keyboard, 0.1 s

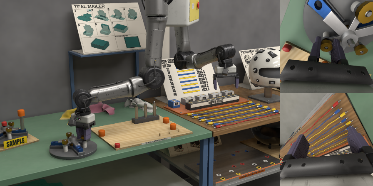R 422 451 1875, 6 100 3, -100 5 5, 94. L -259 602 1604, 0 100 1, -87 -1 49, 26. Base. Camera 672, 0 25 97, 100 2 0

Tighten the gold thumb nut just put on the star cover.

L> e12 x8
